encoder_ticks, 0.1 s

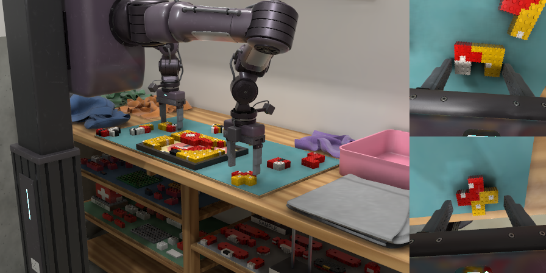R joints 93 77 -119 130 -69 -16 -39, 309 -292 56, 0 0 -100, -2 -100 0, 82. L joints 89 44 -114 84 -65 2 132, 515 272 34, 0 0 -100, -2 100 0, 82. Torso joints 727. Base. Camera -691 -1253 538, 64 72 -28, 74 -67 -2
3107,2924,692,3524,1267,1866,1602,82,3066,2551,748,3008,1304,2070,3550,82,727,0,0,2048

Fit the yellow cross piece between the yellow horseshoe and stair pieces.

3107,2924,692,3524,1267,1866,1602,82,3067,2552,749,3007,1303,2070,3550,42,727,0,0,2048
